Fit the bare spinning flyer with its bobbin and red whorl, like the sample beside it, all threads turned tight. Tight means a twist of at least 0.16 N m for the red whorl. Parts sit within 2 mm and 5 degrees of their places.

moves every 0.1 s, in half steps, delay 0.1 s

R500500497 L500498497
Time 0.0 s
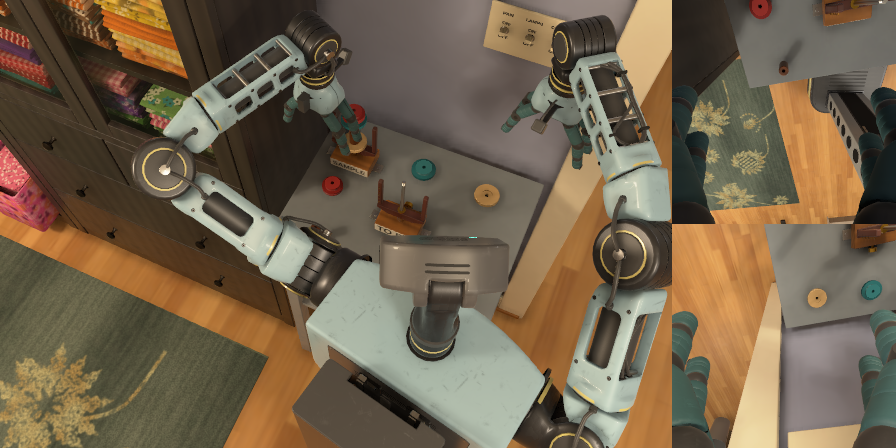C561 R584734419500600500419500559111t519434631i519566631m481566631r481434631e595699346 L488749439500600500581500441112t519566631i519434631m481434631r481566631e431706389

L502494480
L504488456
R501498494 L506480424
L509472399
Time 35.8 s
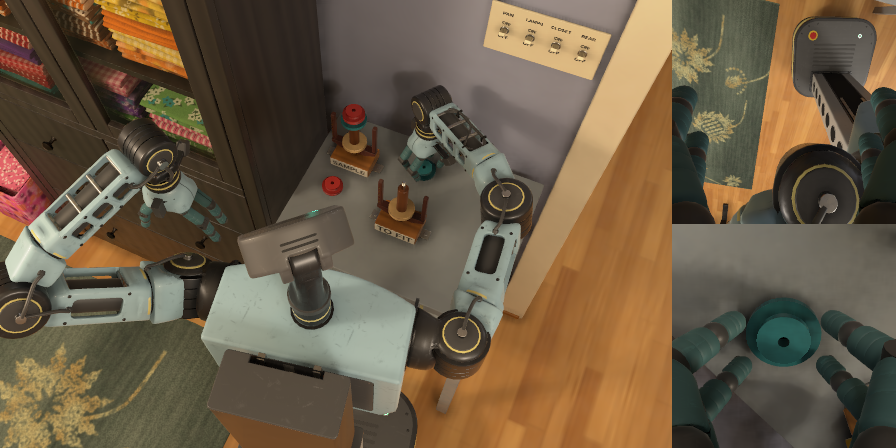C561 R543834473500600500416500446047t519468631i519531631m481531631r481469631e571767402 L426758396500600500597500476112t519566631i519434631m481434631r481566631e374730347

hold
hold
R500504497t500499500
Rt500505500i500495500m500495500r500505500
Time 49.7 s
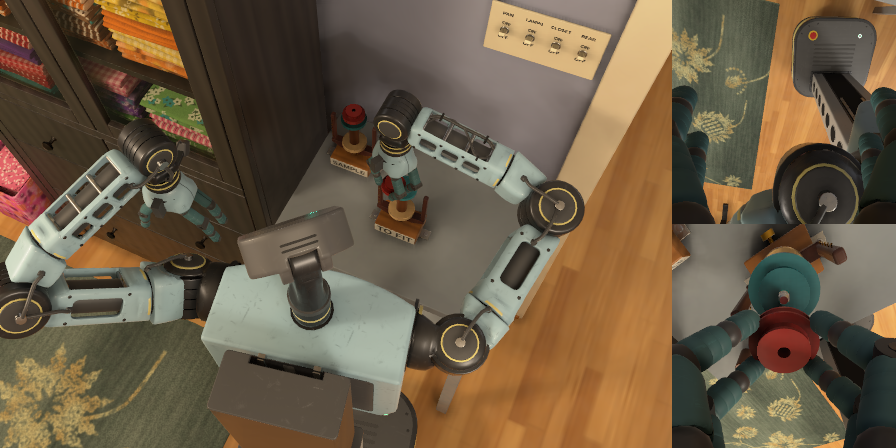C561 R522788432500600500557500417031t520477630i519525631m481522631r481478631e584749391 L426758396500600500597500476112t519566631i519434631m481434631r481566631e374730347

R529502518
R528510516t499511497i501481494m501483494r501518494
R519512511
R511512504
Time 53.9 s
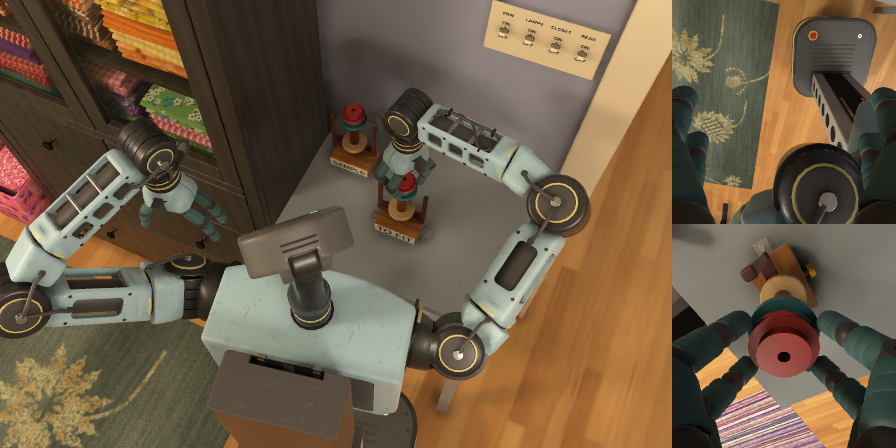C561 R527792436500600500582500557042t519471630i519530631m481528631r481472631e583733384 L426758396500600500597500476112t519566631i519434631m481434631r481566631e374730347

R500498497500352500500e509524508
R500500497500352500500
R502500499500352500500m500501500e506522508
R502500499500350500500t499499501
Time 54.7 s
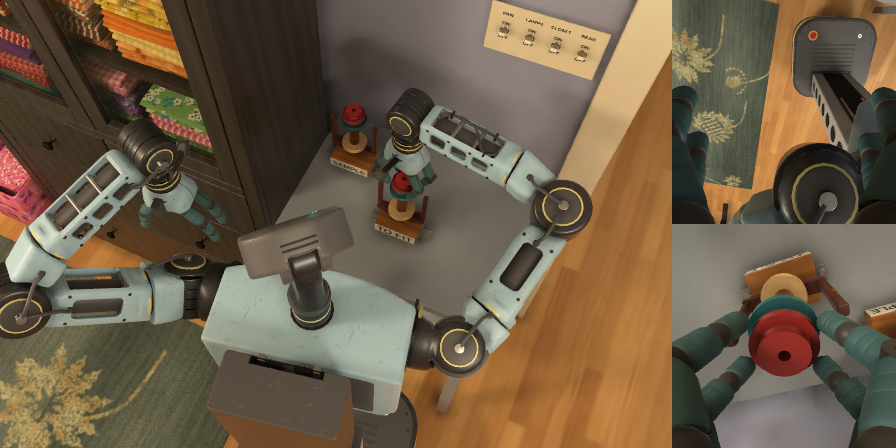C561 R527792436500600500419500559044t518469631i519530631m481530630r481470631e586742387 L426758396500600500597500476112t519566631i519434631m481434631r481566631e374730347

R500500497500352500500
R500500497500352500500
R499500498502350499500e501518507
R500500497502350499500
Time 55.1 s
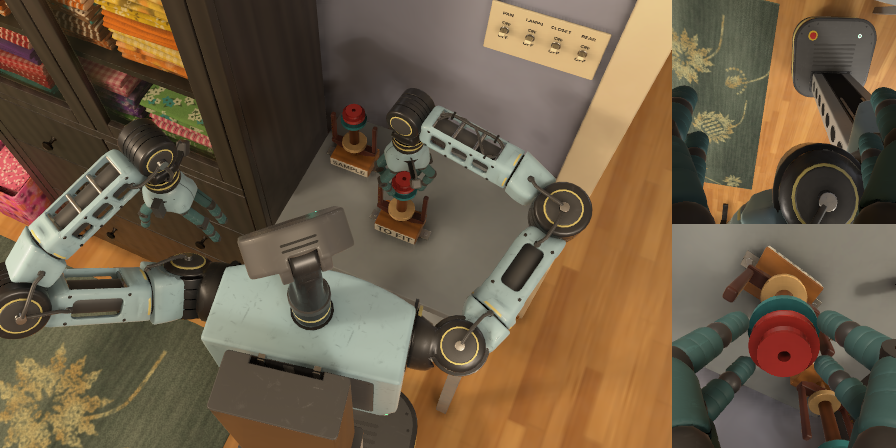C561 R527792436500600500404500474044t518469631i519530631m481531631r481470631e587745388 L426758396500600500597500476112t519566631i519434631m481434631r481566631e374730347

R500498497502350499500e499512506
R500500497500352500500
R502498499500352500500
R500500497500352500500t500505500i500496501m500495500r500505501e499514506
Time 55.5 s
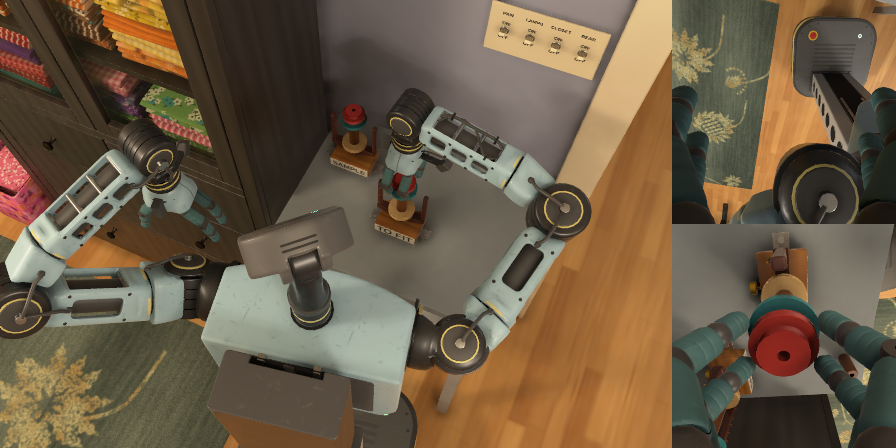C561 R527792436500600500461500408044t518469631i519530631m481531631r481470631e587748389 L426758396500600500597500476112t519566631i519434631m481434631r481566631e374730347

R502500499502352499500
R500500497502360499500t500505500i500495500m500494500r500505500
R500498497500400500500m500496499r500503499
R500498497500448500500t500505499i500493498m500492498r500508498
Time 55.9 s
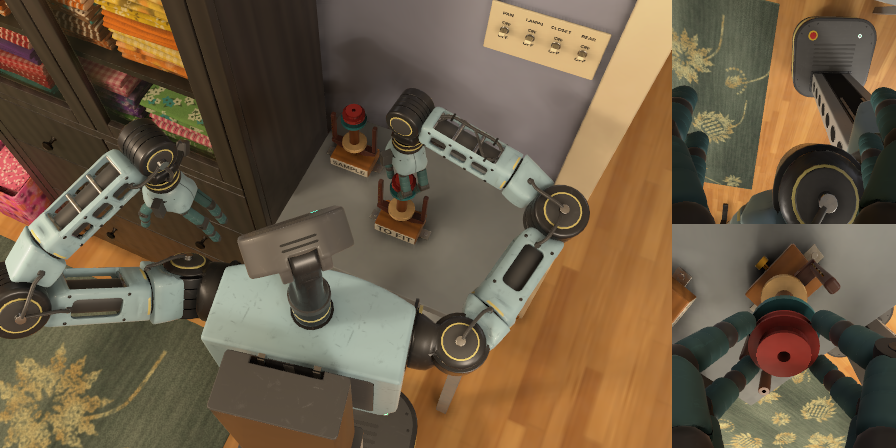C561 R527792436500600500545500410035t518474631i519526631m481526631r481474631e587751390 L426758396500600500597500476112t519566631i519434631m481434631r481566631e374730347

Rt500508498i500488497m500488497r500512497
Rt500508497i500487496r500513496
Rm500489497
R500498497500508500500
R500498497500550500500e500490497
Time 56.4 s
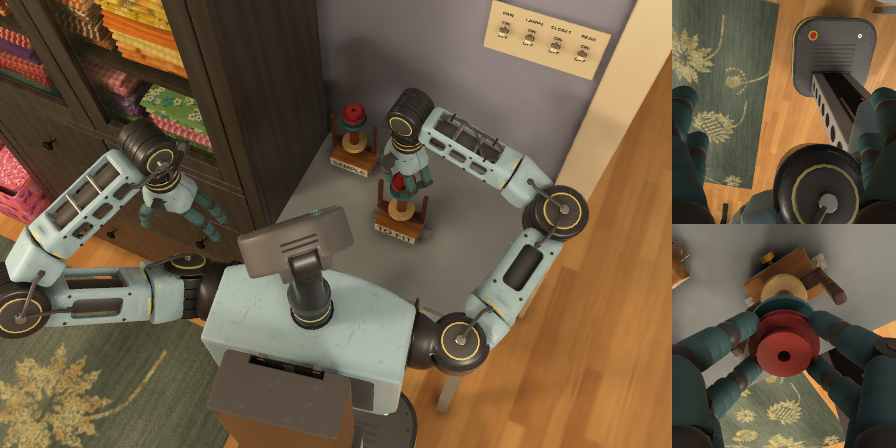C561 R527792436500600500556500417031t518476630i519524631m481524631r481476631e587752390 L426758396500600500597500476112t519566631i519434631m481434631r481566631e374730347

R500498497500598500500
R500498497500632500500e501484494
R500498497500646500500
R500498497500648500500e499480493
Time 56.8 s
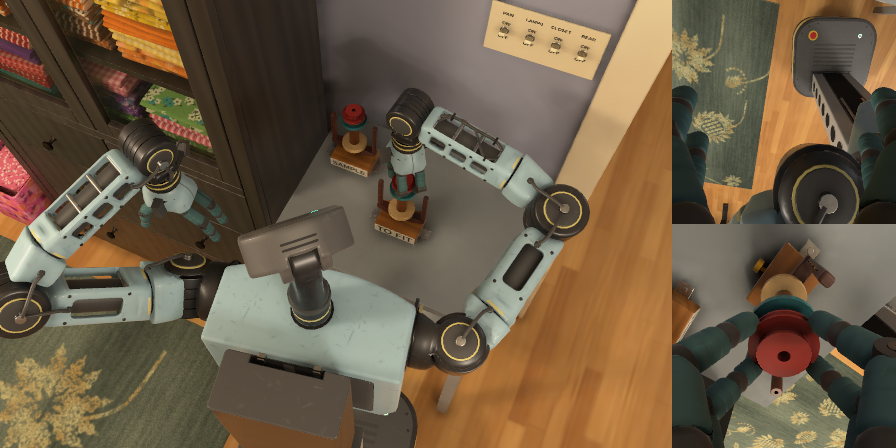C561 R527792436500600500514500401031t518476630i519524631m481524631r481476631e587751390 L426758396500600500597500476112t519566631i519434631m481434631r481566631e374730347

R500498497500650500500
R500498497502648499500
R500498497500648500500e498480494
R500498497500648500500
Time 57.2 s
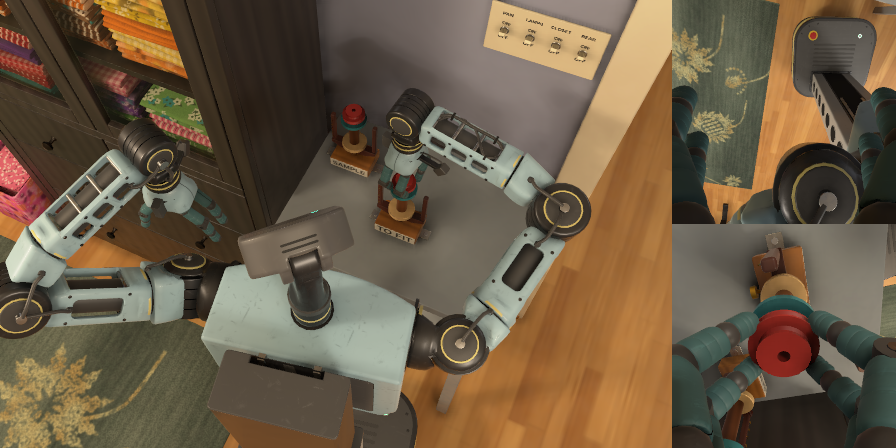C561 R527792436500600500440500420031t518476630i519524630m481524631r481476631e587748389 L426758396500600500597500476112t519566631i519434631m481434631r481566631e374730347

R500498497500650500500
R500498497500650500500e498480494
R500498497500650500500
R500498497500648500500e497476492
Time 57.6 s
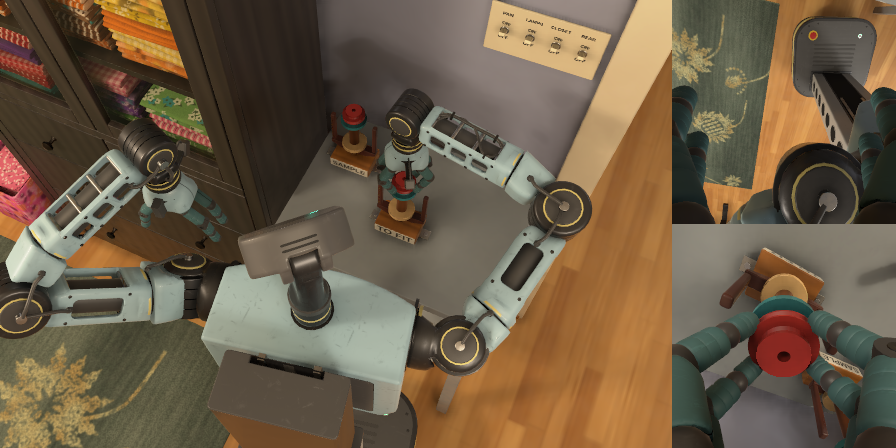C561 R527792436500600500400500497031t518476630i519524630m481524631r481476631e586744388 L426758396500600500597500476112t519566631i519434631m481434631r481566631e374730347

R500498497500648500500
R500498497500648500500e495476491
R500498497501650502500
R500498497501650502500e494474489
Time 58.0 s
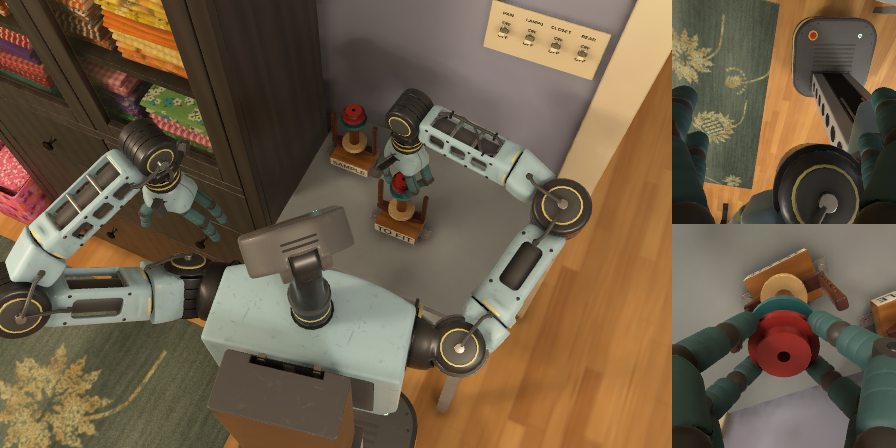C561 R527792436500600500444500583031t518476630i519524630m481524631r481476631e586741387 L426758396500600500597500476112t519566631i519434631m481434631r481566631e374730347

R500498497501650502500
R500498497500648500500
R500498497500648500500e491474492
R500498497500648500500
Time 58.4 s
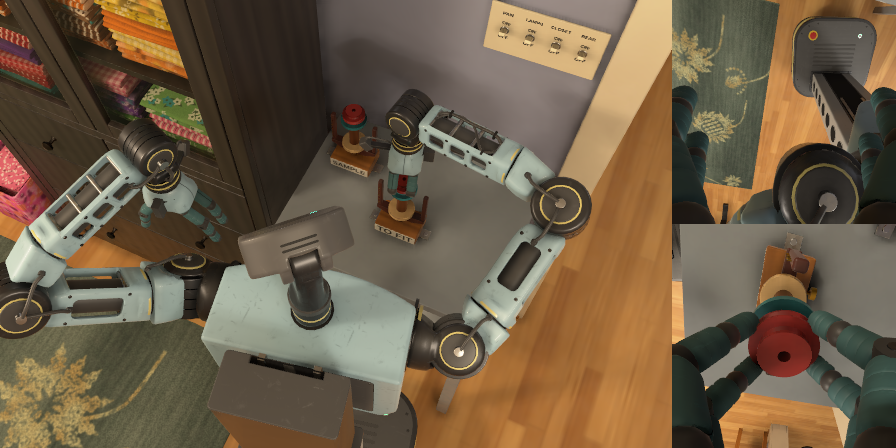C561 R527792436500600500531500595031t518476630i519524630m481524631r481476630e585737385 L426758396500600500597500476112t519566631i519434631m481434631r481566631e374730347

R500498497501650502500t500505499i500492498m500492498r500509498e489470489
R500498497501650502500t500502499i500497499m500497499r500503499
R502498499501632502500t500499500i500501500m500501500r500499500
R502498499500550500500t500497500i500503500m500503500r500497500e495490497
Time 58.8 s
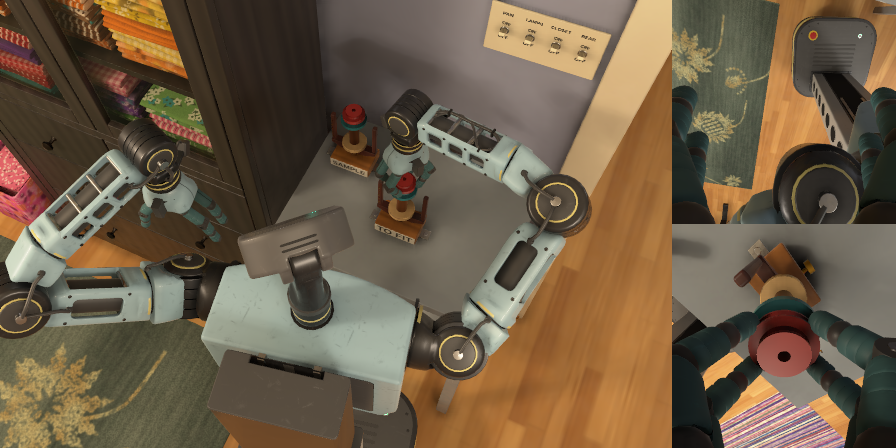C561 R527792436500600500594500535032t518476630i519524631m481524631r481476631e583732384 L426758396500600500597500476112t519566631i519434631m481434631r481566631e374730347

R500498497500454500500t500496500i500504500m500504500r500496500
R500500497500384500500
R502500499500358500500e510526510
R502500499500352500500m500502500r500498500
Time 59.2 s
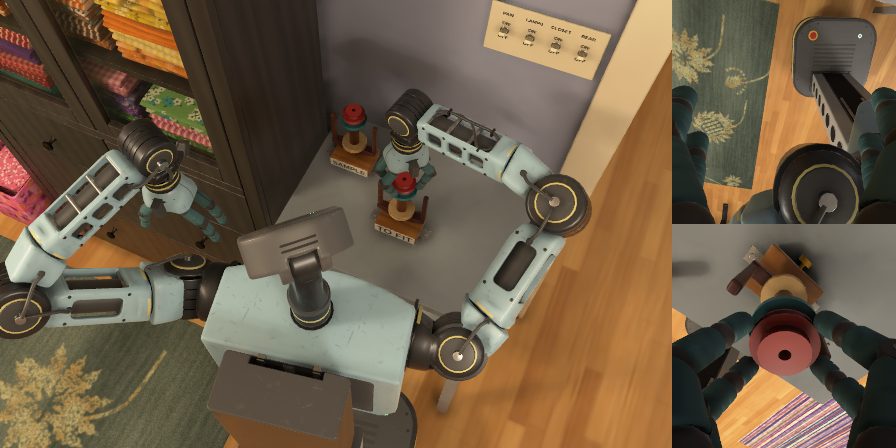C561 R527792436500600500593500537040t518472630i519528631m481528631r481472631e583732384 L426758396500600500597500476112t519566631i519434631m481434631r481566631e374730347

R502498499500352500500t500499500i500501500m500502500
R500500497500350500500i500502500r500498500e509524508
R500500497500350500500t500499501
R500500497500352500500t500499501
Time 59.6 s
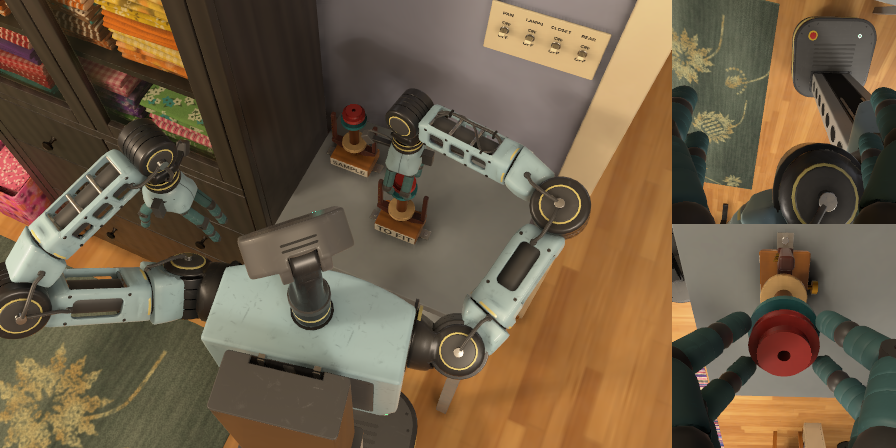C561 R527792436500600500529500596042t518471630i519529631m481530631r481471631e585737385 L426758396500600500597500476112t519566631i519434631m481434631r481566631e374730347

R500500497500352500500e506522508
R502500499500352500500
R502498499500350500500
R500498497500352500500e503522508
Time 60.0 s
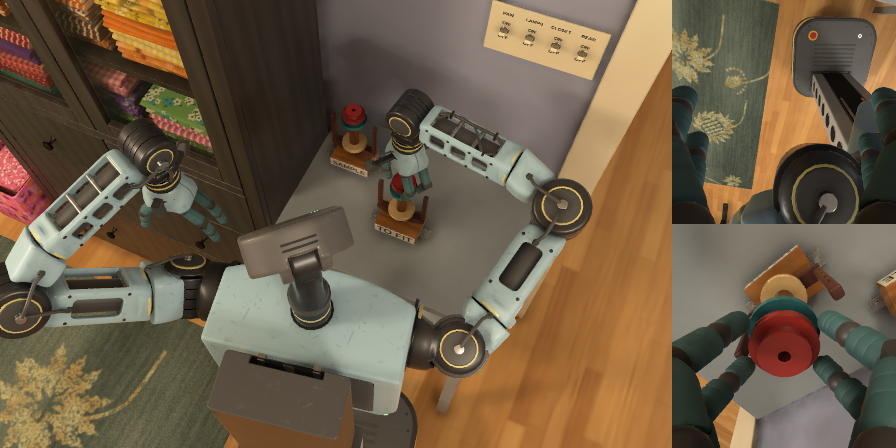C561 R527792436500600500443500582044t518470631i519530630m481530631r481470631e586741387 L426758396500600500597500476112t519566631i519434631m481434631r481566631e374730347

R500500497500352500500
R500500497500352500500e502518506
R500500497500350500500
R500498500502350499500e501514504
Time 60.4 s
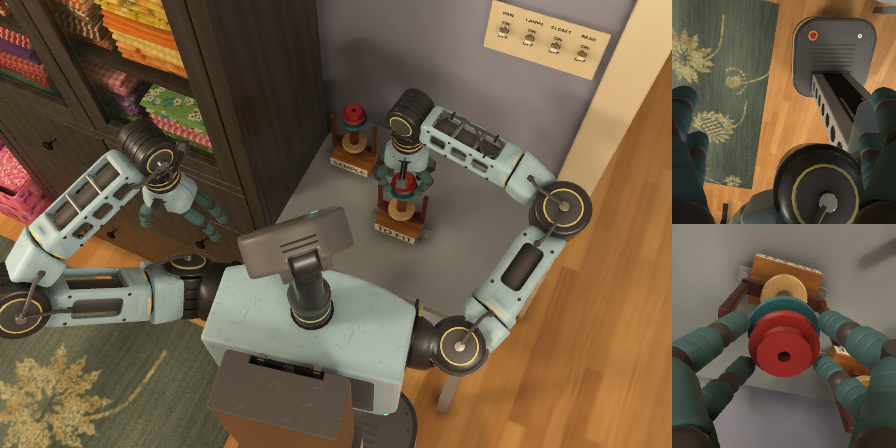C561 R527792436500600500402500518044t518470631i519530630m481530631r481470631e587745388 L426758396500600500597500476112t519566631i519434631m481434631r481566631e374730347

R500500497502352499500
R500498497502352499500
R500500497500352500500e501514504
R500498497500350500500
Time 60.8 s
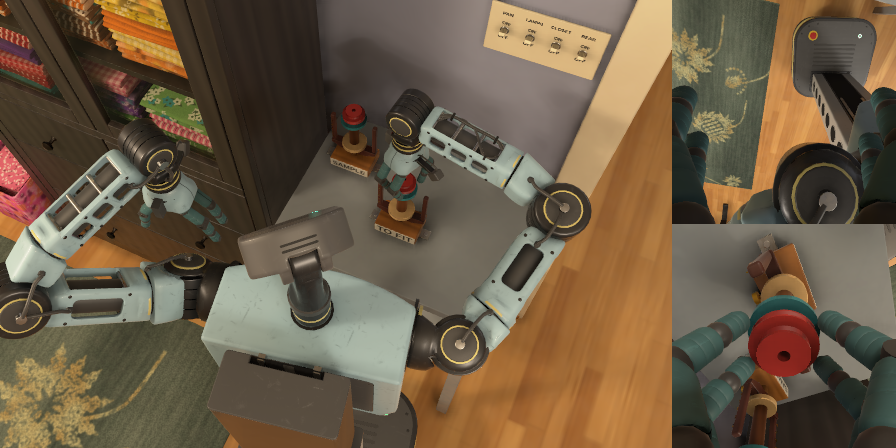C561 R527792436500600500432500426044t518470631i519530630m481530631r481470631e587748389 L426758396500600500597500476112t519566631i519434631m481434631r481566631e374730347

R500500497500350500500t500505500i500496500m500495500r500504500
R500500497500352500500e499516506
R502500499502360499500t500505500i500496500r500504500
R502498499500402500500t500503500i500496500m500496500r500504500
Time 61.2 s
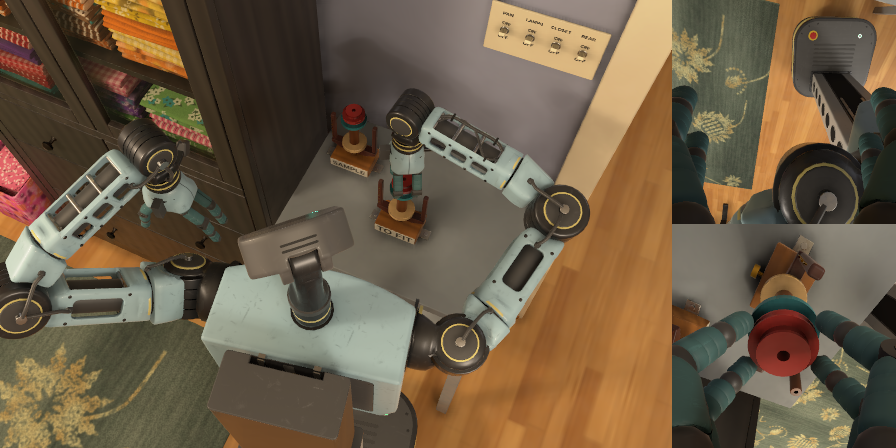C561 R527792436500600500516500401038t518473631i519528631m481527631r481472631e587751390 L426758396500600500597500476112t519566631i519434631m481434631r481566631e374730347

R500498497500448500500i500498500
Rt500505499i500493499m500492499r500507499
R500500497t500506498i500493498m500491497r500508498
hold
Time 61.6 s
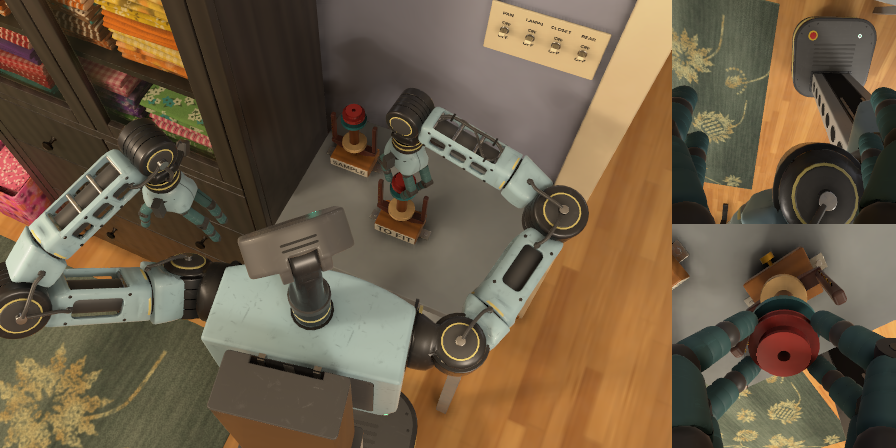C561 R527792436500600500556500417033t519475631i519525631m481525631r481475631e587752390 L426758396500600500597500476112t519566631i519434631m481434631r481566631e374730347

R500500497500508500500m500493498
R500498497500550500500i500494499e500490497
R500498497500598500500
R500498497500632500500
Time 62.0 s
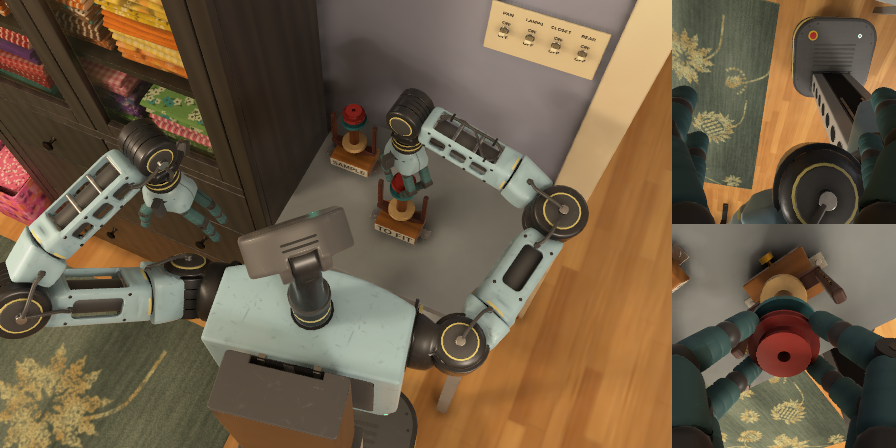C561 R527792436500600500550500413032t519476631i519524630m481524631r481476630e587752390 L426758396500600500597500476112t519566631i519434631m481434631r481566631e374730347

R500498497500646500500i500493498m500491497r500507498e501484494
R500498497500648500500t500506498i500491498m500490497r500509498
R500498497502650499500t500507498i500490497m500488497r500510497
R500498497502650499500m500489497e498480494
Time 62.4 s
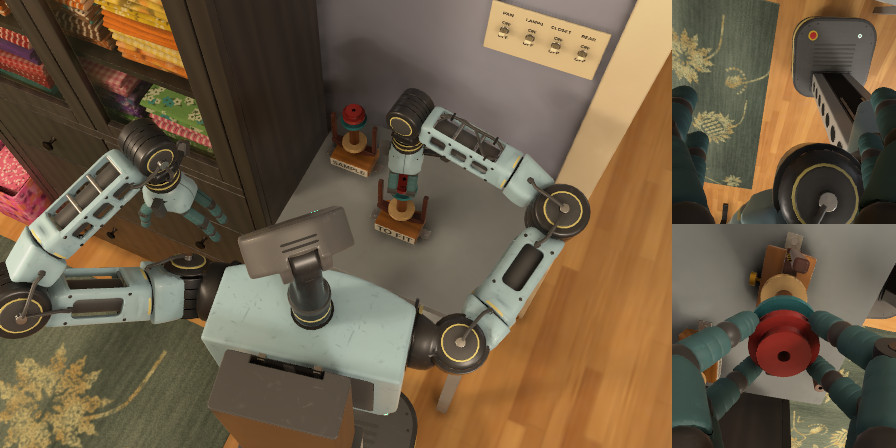C561 R527792436500600500470500405031t519476631i519524630m481524630r481476630e587749389 L426758396500600500597500476112t519566631i519434631m481434631r481566631e374730347

R500498497500650500500
R502498499500648500500
R502500499500648500500e498480494
R500498497501648502500
